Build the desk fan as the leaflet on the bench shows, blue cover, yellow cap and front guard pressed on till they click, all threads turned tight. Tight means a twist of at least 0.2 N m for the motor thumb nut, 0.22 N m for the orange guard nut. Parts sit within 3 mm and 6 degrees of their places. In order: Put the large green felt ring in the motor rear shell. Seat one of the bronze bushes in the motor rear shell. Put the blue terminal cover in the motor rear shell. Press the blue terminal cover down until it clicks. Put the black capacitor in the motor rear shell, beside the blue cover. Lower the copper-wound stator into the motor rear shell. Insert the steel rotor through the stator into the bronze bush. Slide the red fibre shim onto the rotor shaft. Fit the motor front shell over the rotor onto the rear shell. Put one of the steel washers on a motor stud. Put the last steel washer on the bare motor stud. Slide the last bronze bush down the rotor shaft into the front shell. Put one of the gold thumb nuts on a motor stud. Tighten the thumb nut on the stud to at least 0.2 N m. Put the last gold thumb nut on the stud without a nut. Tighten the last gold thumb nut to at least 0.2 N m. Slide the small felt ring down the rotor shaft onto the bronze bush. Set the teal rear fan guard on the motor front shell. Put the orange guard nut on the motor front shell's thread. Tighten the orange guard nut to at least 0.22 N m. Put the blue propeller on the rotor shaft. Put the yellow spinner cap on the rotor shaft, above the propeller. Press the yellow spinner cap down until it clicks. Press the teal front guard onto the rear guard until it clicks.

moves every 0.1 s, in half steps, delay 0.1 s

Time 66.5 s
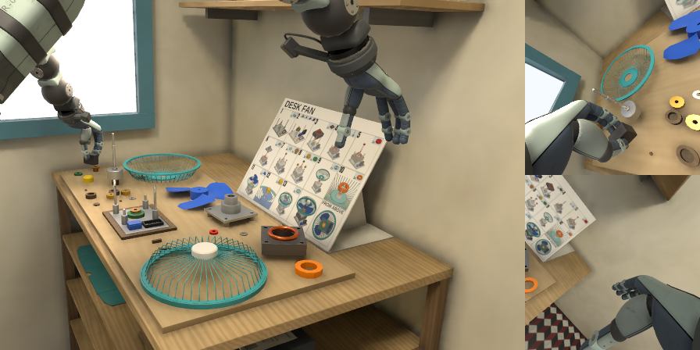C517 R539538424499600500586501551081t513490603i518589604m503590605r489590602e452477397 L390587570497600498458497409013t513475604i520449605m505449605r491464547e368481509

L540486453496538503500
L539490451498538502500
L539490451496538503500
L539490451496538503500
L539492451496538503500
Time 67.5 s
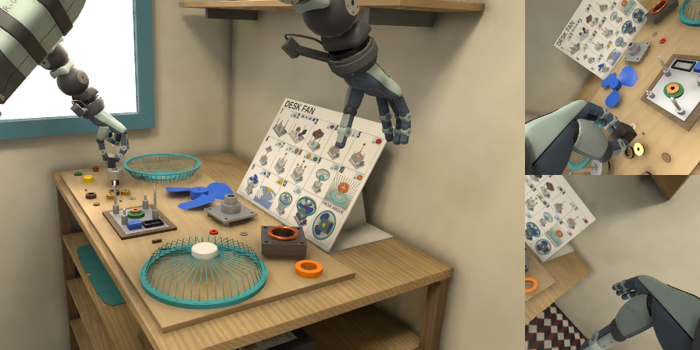C517 R539538424499600500586501551081t513490603i518589604m503590605r489590602e452477397 L411582546489599497409489459013t513475604i520449605m505449605r491464547e372476502

L539492451496538503500
L539492451496538503500
L539492451496540503500
L537492452496538503500
L537490452496538501500
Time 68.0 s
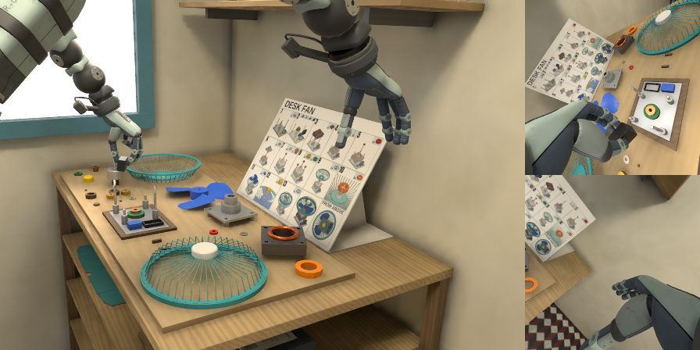C517 R539538424499600500586501551081t513490603i518589604m503590605r489590602e452477397 L422580533485599499401485494013t513475604i520449605m505449605r491464547e378475500

L539492451496538501500
L539492451496538503500
L539492451498538502500
L539492451498538502500
L537496452496538503500
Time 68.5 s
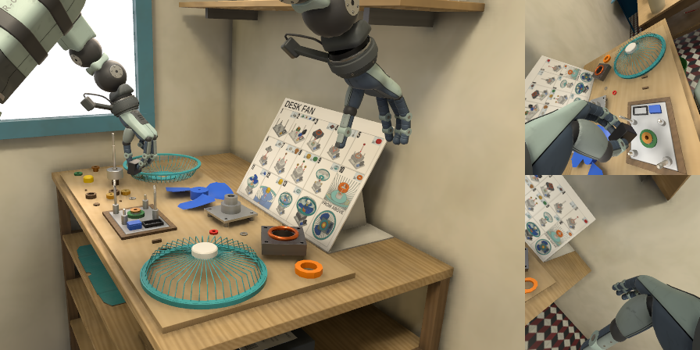C517 R539538424499600500586501551081t513490603i518589604m503590605r489590602e452477397 L432578521483599502406483529013t513475604i520449605m505449605r491464547e385475497

L537506452496538503500
L534520456496538503500
L529532464496538503500
L519544474496538503500
L511554482498538502500
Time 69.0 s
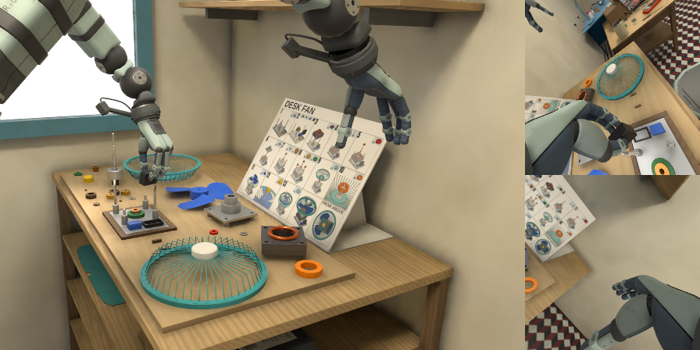C517 R539538424499600500586501551081t513490603i518589604m503590605r489590602e452477397 L442582510482598505423482561013t513475604i520449605m505449605r491464547e395480496

L504558489498538500500
L501560496496536503500
L498556498496530503500
L498548498498524500500
L498528498
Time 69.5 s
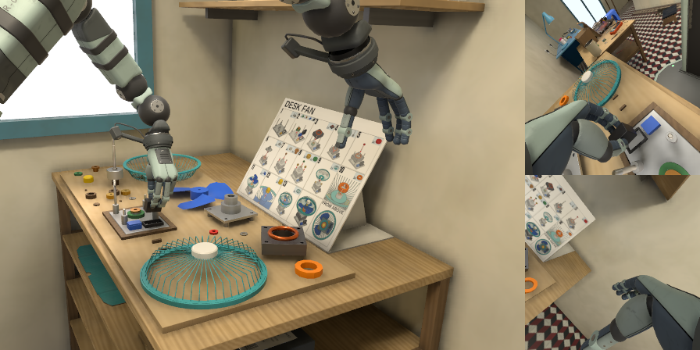C517 R539538424499600500586501551081t513490603i518589604m503590605r489590602e452477397 L444597507481598509447483583013t513475604i520449605m505449605r491464547e406493500

L498508498502504500500
hold
hold
L498502498502496498500
L498504498503494495500
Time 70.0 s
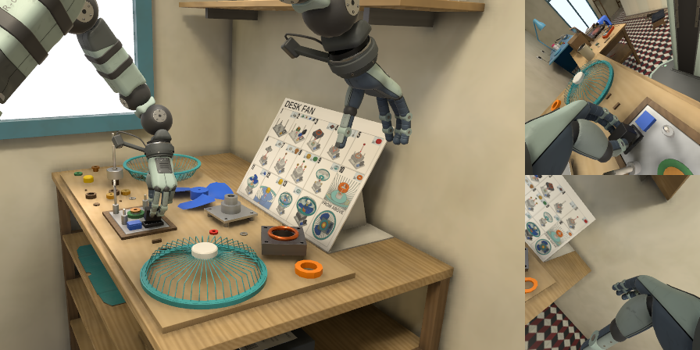C517 R539538424499600500586501551081t513490603i518589604m503590605r489590602e451477397 L444601507482598510452482586013t513475604i520449605m505449605r491464547e408496500

L496504499
L498504498
L500504498
L504502497
L504500497500500498500
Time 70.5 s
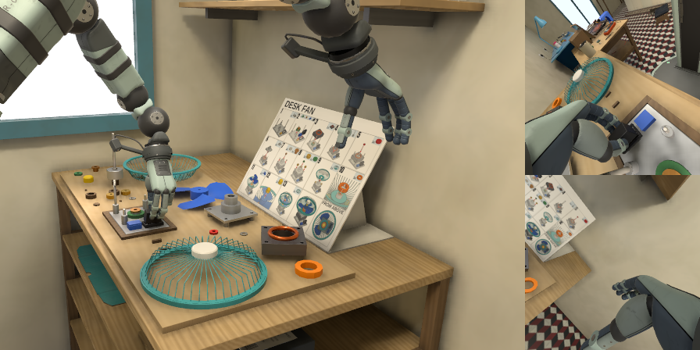C517 R539538424499600500586501551081t513490603i518589604m503590605r489590602e452477397 L444602507484598511450482585013t513475604i520449605m505449605r491464547e408496500

L502500498499500496500
L496500501494500489500
L494500501488500482500
L493502504488500482500
L493502504491500484500
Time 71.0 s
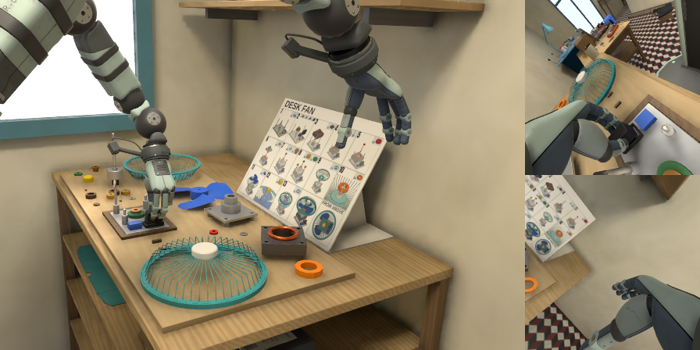C517 R539538424499600500586501551081t513490603i518589604m503590605r489590602e452477397 L444603507491599507449490585013t513475604i520449605m505449605r491464547e406498504

L492500502493500487500
L494500499496500493500
hold
hold
hold
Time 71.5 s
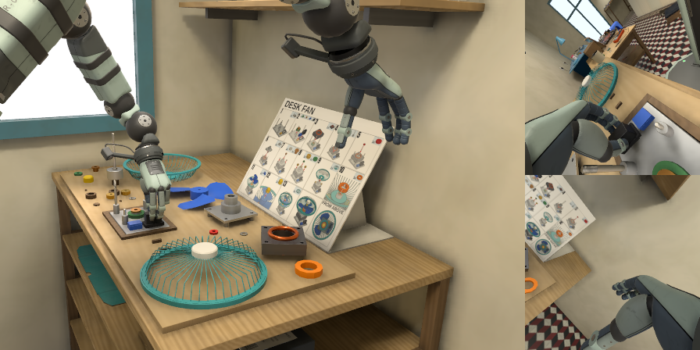C517 R539538424499600500586501551081t513490603i518589604m503590605r489590602e452477397 L443603508501600501448499586013t513475604i520449605m505449605r491464547e402499508

L500502500494502499500
L498504500489502498500t500491498i499504499m500503499
Lt500497500i500501500m500501500
L500500498t500501500i500499500m500499500
hold
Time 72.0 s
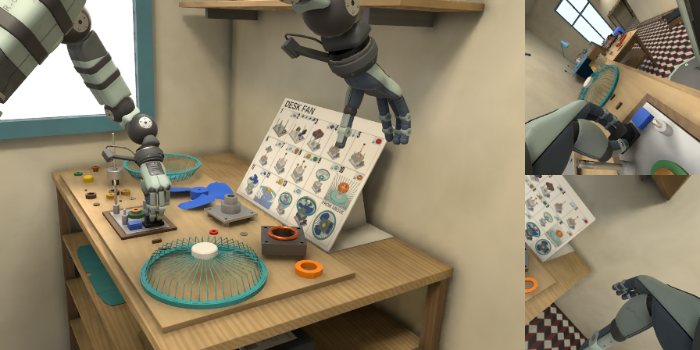C517 R539538424499600500586501551081t513490603i518589604m503590605r489590602e452477397 L443604508501600496449504586015t512476605i520448606m506448605r491464547e401502510

Li500499500m500499500
Lt500501500m500499500
Lt500502500i500498500m500498500
hold
Lt500501500i500498500m500498500r500501502
Lt500499500i500498500r500501504
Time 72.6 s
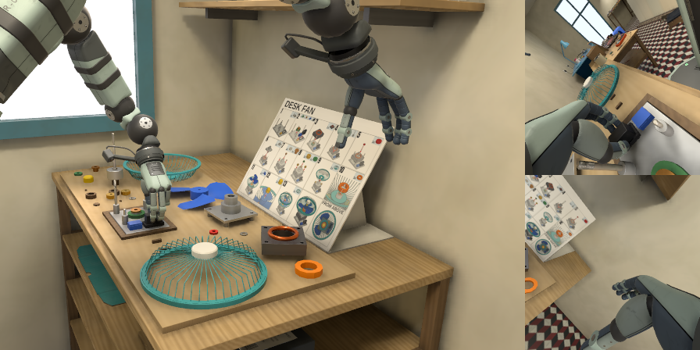C517 R539538424499600500586501551081t513490603i518589604m503590605r489590602e452477397 L443604508501600496449504586020t512479604i520446605m506445605r491464547e401502510

L498498498r500502505
Lr500501505
Lr500501504
Lr500500503
hold
